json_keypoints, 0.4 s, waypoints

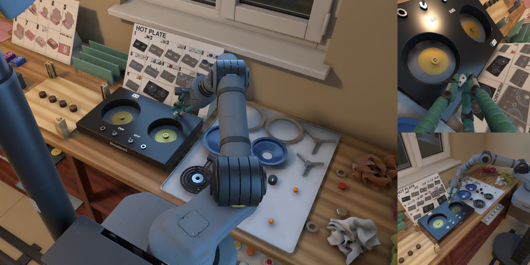R 623 379 84, -1 61 -79, -1 79 61, 21. Base. Camera -227 -198 982, 62 35 -70, 50 -87 1
{"arm": {"points": [624.4, 305.7, 179.6, 623.6, 362.5, 71.8, 623.4, 395.3, 97.1]}, "base": [0.0, 0.0, 0.000]}

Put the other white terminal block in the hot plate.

{"arm": {"points": [624.6, 305.7, 174.7, 624.1, 366.6, 70.0, 624.0, 392.0, 89.8]}, "base": [0.0, 0.2, 0.000]}
